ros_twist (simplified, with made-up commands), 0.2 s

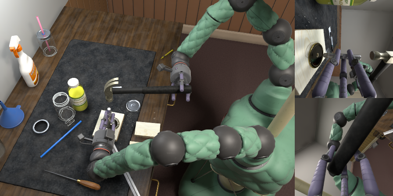R 347 153 238, -42 88 21, 73 47 -49, 49. L 594 299 96, 42 -91 -3, 47 19 86, 22. Camera 141 778 1114, 29 -51 -81, -87 -50 0

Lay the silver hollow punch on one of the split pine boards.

right_twist: {linear: {x: 0.040, y: -0.200, z: 0.002}, angular: {x: -0.06, y: 0.07, z: -0.09}}
right_gripper: {position: 0.039}
left_twist: {linear: {x: -0.008, y: -0.005, z: 0.009}, angular: {x: 0.11, y: -0.05, z: -0.05}}
left_gripper: {position: 0.000}
